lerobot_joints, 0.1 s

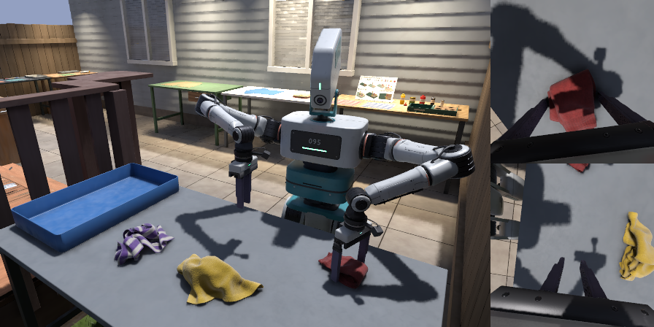R joints 125 42 -116 114 -69 77 -25, 412 -170 159, 5 2 -100, 100 0 5, 39. L joints 108 49 -124 114 -87 67 128, 410 229 14, 0 0 -100, 92 -40 0, 127. Torso joints 308. Base. Camera 1342 375 739, -81 -47 -37, -50 87 -1
{"right_j1.pos": 125.1, "right_j2.pos": 41.6, "right_j3.pos": -115.8, "right_j4.pos": 113.8, "right_j5.pos": -68.6, "right_j6.pos": 77.2, "right_j7.pos": -25.4, "right_grip.pos": 30, "left_j1.pos": 108.2, "left_j2.pos": 48.7, "left_j3.pos": -124.0, "left_j4.pos": 114.2, "left_j5.pos": -86.8, "left_j6.pos": 66.8, "left_j7.pos": 127.9, "left_grip.pos": 99, "t1.pos": 307.9, "forward.pos": 0.0, "left.pos": 0.0, "turn_left.pos": 0.0}

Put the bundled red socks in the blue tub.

{"right_j1.pos": 125.0, "right_j2.pos": 41.5, "right_j3.pos": -115.9, "right_j4.pos": 113.8, "right_j5.pos": -68.6, "right_j6.pos": 77.1, "right_j7.pos": -25.4, "right_grip.pos": 30, "left_j1.pos": 107.4, "left_j2.pos": 48.8, "left_j3.pos": -123.7, "left_j4.pos": 114.1, "left_j5.pos": -87.4, "left_j6.pos": 66.7, "left_j7.pos": 128.0, "left_grip.pos": 99, "t1.pos": 308.3, "forward.pos": 0.0, "left.pos": 0.0, "turn_left.pos": 0.0}
